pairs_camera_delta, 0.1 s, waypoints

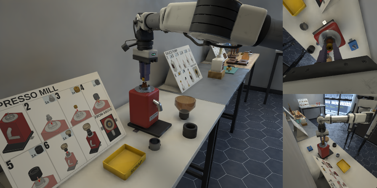R 14 -73 797, 0 93 37, -60 -30 74, 20. Camera 471, -1 -93 -38

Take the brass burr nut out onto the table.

position x=+0 y=-4 z=-2 rotation rx=-0.1 ry=+0.3 rz=+0.1 grip=-20
